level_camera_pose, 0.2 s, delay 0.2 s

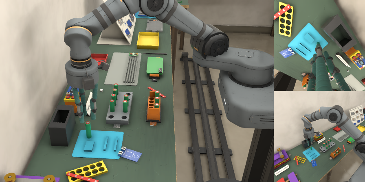R -169 662 882, 0 100 0, -100 0 8, 30. Base. Camera 762, 0 54 84, 100 0 0
R458666470500600500400500508030 B500500500

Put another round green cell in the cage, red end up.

R458671471500600500400500508030
